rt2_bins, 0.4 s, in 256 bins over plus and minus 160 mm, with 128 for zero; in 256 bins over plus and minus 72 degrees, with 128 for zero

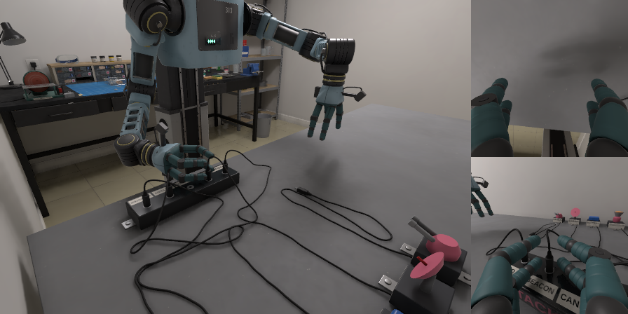R 353 -317 71, 94 33 -3, 33 -94 -1, 22, tips 19 -20 131, 19 19 131, -19 19 131, -19 -19 131. L 497 61 97, 0 0 -100, 0 -100 0, 112, tips 19 66 131, 19 -66 131, -19 -66 131, -19 66 131. Base. Camera 742 -681 349, -57 70 -43, 77 63 1

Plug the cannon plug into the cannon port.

0 116 124 148 127 133 128 204 128 128 128 128 128 128 128 128 128 128 128 128 128 128 128 128 128 128 0 128 128 128 128 128 128 128 128 128 128 128 128 128 128 128
